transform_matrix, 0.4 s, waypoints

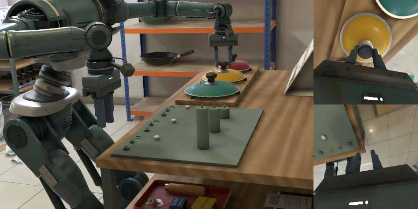R 351 -395 112, 0 -1 -100, -3 -100 1, 30. L 456 437 87, 0 -1 -100, -95 -31 0, 40. Base. Camera 880 -1374 461, -36 89 -28, 93 35 -6
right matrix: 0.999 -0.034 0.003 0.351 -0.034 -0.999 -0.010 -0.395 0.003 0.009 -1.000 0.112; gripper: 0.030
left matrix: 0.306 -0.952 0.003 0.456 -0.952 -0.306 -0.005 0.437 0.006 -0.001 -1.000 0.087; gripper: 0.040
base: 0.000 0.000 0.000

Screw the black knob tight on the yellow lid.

right matrix: 0.999 -0.034 0.003 0.351 -0.034 -0.999 -0.010 -0.395 0.004 0.010 -1.000 0.112
left matrix: -0.559 -0.829 0.006 0.456 -0.829 0.558 -0.010 0.437 0.005 -0.011 -1.000 0.086; gripper: 0.032
